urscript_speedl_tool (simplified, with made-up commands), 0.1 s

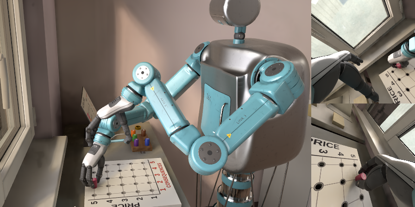R -197 598 934, 0 100 0, -55 0 -84, 18, tips 15 30 124, 24 63 125, 6 63 125. L -122 380 829, 0 100 0, 96 0 28, 96, tips 15 12 123, 21 -106 124, 4 -106 125. Base. Camera 639, 1 30 95, 100 -4 0

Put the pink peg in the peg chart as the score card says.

right: speedl(in_tool([0.003, 0.004, -0.009, 0.00, 0.00, 0.00]), a=5)
right: rq_move(195)
right: set_thumb([0.000, 0.000, 0.000])
right: set_index([0.000, 0.000, 0.000])
right: set_middle([0.000, 0.000, 0.000])
left: speedl(in_tool([0.000, 0.000, 0.000, 0.00, 0.00, 0.00]), a=5)
left: rq_move(0)
left: set_thumb([0.000, 0.000, 0.000])
left: set_index([0.000, 0.000, 0.000])
left: set_middle([0.000, 0.000, 0.000])
set_base([0.000, 0.000, 0.00])
